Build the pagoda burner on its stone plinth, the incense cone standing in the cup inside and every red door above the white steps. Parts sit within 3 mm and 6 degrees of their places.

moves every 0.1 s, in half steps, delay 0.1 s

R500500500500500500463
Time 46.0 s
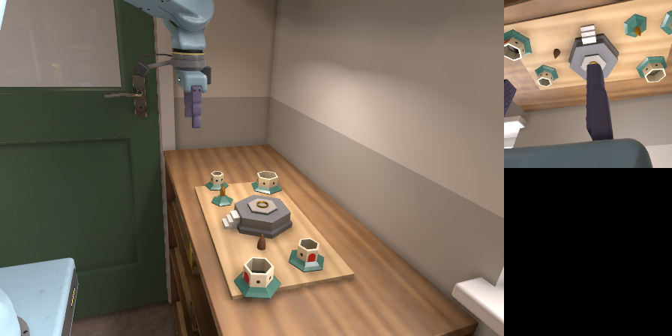C523 R471546424500600501467499595072e422478361

R504506497
R510514494
R520530485500494500500
R531546477500486500500
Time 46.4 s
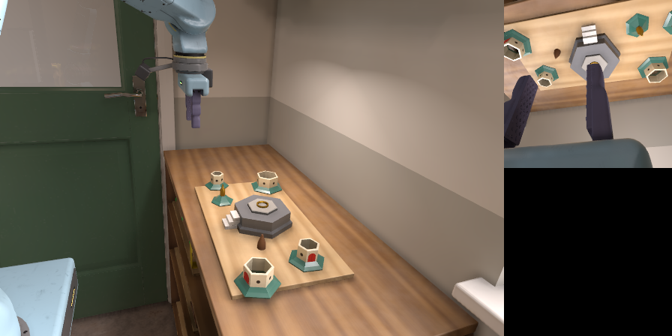C523 R473548423501600501467499594042e423478361

R543562472500472500500
R550574466500456500500
R557584461500444500500
R560588458500440500500
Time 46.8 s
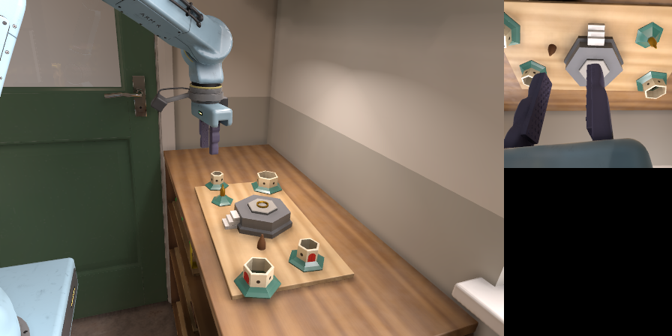C523 R482563417500600501444500583035e428480363

R561592456499438502500
R560592458500438500500
R559588460500440500500
R558586459500442500500
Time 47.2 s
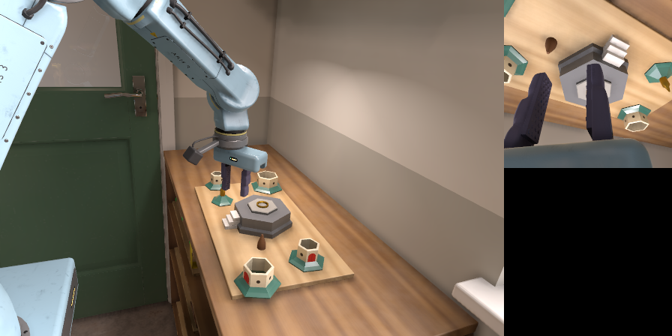C523 R495583407500600500413499549035e442485364

R552576465500454500500
R543564470501468498500
R533548478501482498500
R523532484
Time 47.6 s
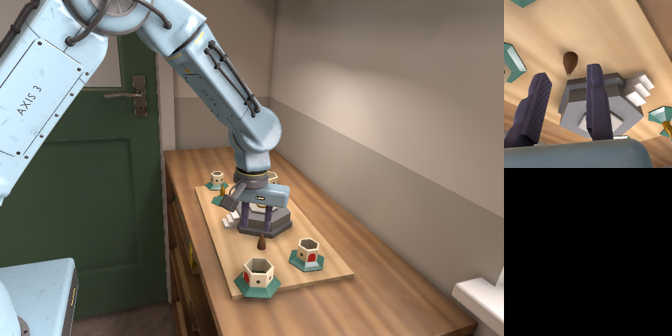C523 R506598400500600500402500520035e456493364

R512518493
hold
hold
R500500500
hold
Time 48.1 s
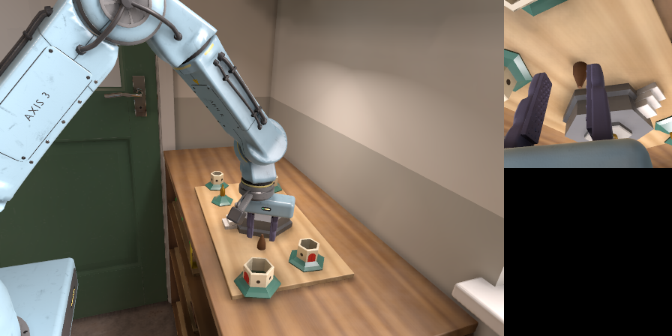C523 R508602398500600500402500519035e460496364

R501502503
R502508510
R504518520
R506528529
R508534530
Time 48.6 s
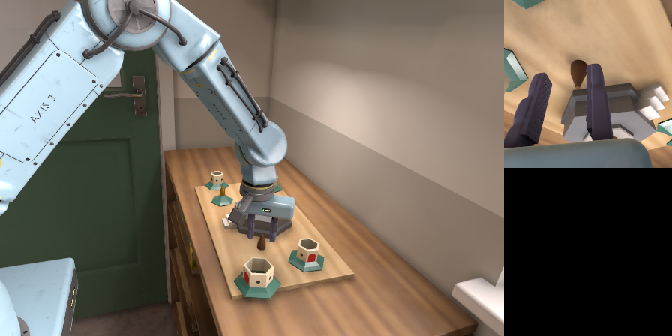C523 R509604401500600500402500519035e461497366

R508534524
R508528515
R507520508500500500478
R505512504
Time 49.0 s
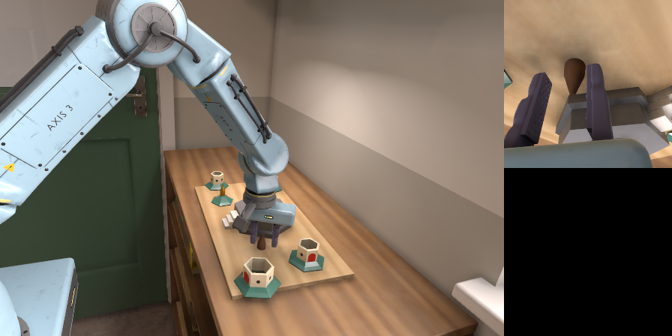C523 R511611406500600500402500519035e465503370

R504504502
hold
hold
R500498500
R500488500
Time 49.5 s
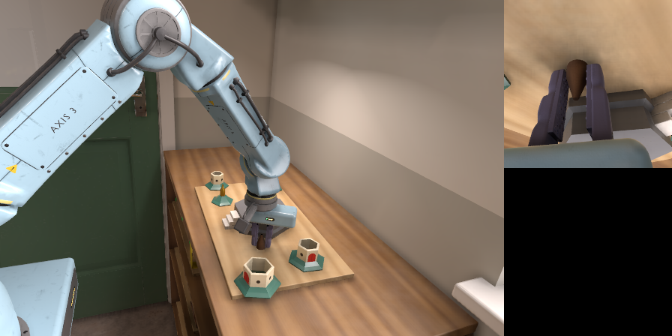C523 R511612406500600500402500519018e466504371

R500474500500500500490
R502450505500502500500
R502432514500506500500
R500432538500514500500
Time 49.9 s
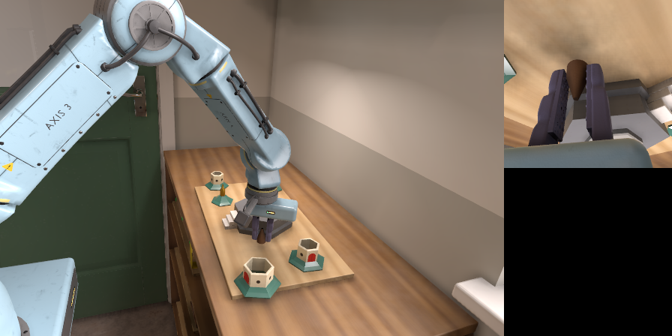C523 R512604407500600500402500520017e462500369

R502444561497520501500
R504466584497524501500
R505486596497526501500
R502500588499520502500
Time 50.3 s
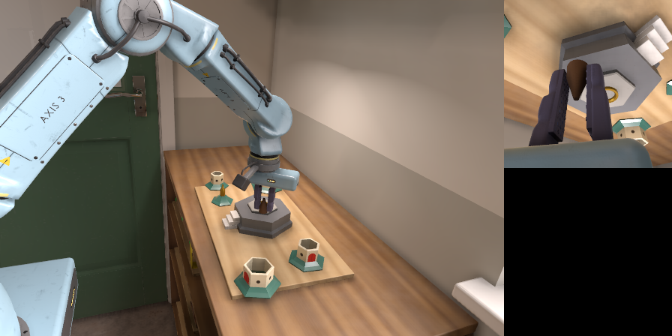C523 R512594419499600499406500533017e460500375

R502508570500512500500
R503514539
R500520518
R500514504
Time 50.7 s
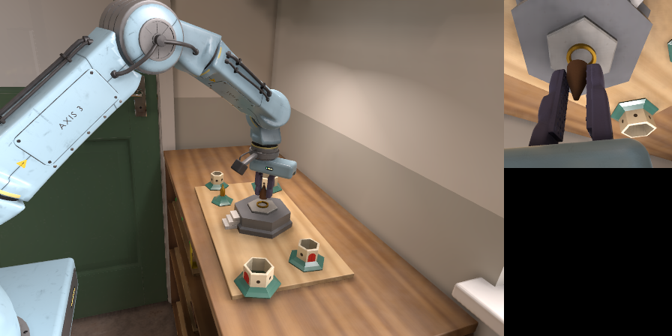C523 R513595434499600498410499543017e461507385

hold
hold
hold
R500502500
R500508500
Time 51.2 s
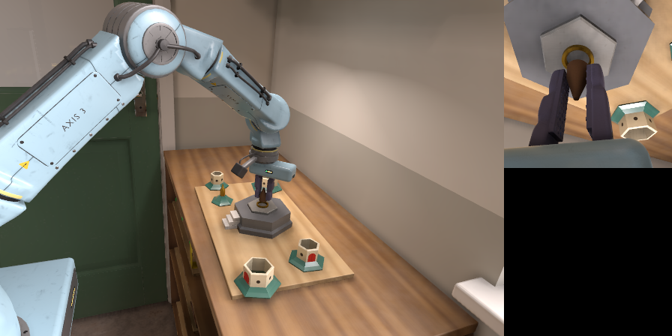C523 R513597435499600499410499543017e462508385

R498512499501500503500
R498512499
R500510500
R500508500
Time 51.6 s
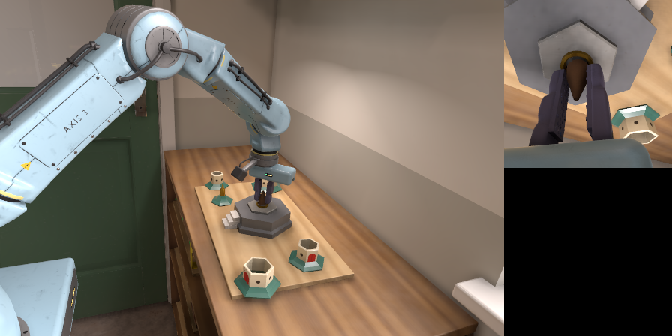C523 R513599434497600499410498543017e462509385

hold
R500506500
hold
R500502500
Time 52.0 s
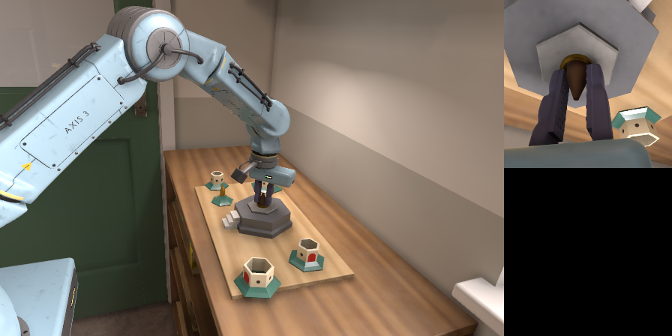C523 R513600434498600499410498543017e463510386

hold
hold
R500502500500500500515
hold
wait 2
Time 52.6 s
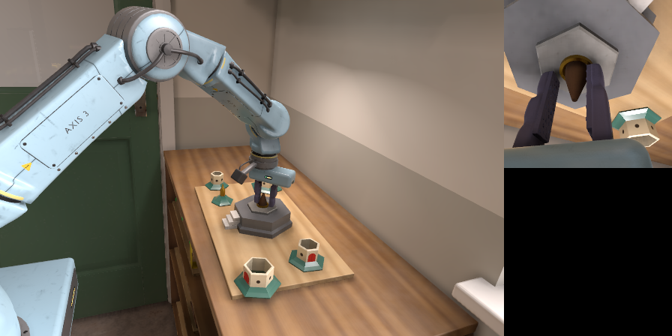C523 R513600434498600499410498543032e463510386

hold
hold
R497486501500500500539
R496472505
R497466512
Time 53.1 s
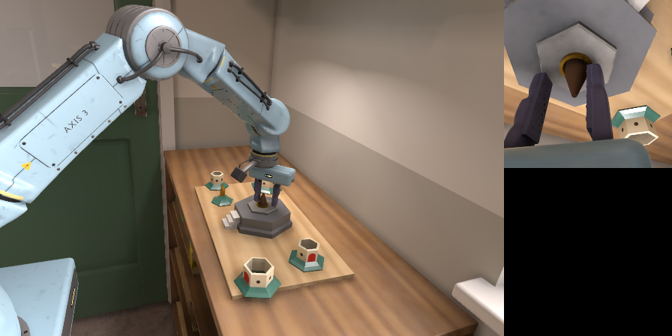C523 R512598435498600499410498543039e462509385

R500468518500504500500
R507480523497516501500
R511492528495532502500
R510502525494554504500
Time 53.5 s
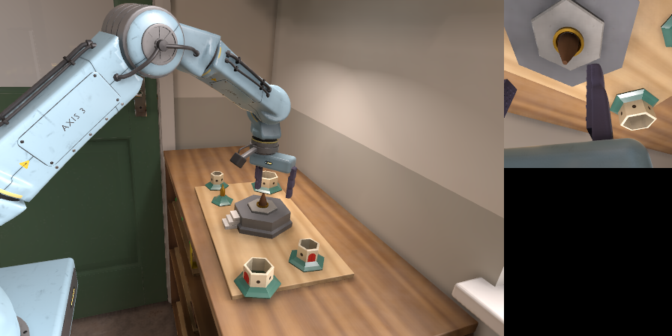C523 R513593439497600498415498553071e461510389

R506502516493574505500
R504502511492582507500
R503502512494584508500
R502502514496584509500
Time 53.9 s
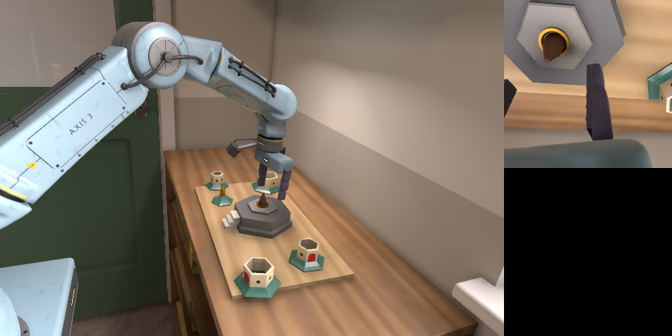C523 R514593442491600496452499588071e461514393

R505500513496584509500
R505502513497584510500
R504502515499584511500
R504500515502584510500
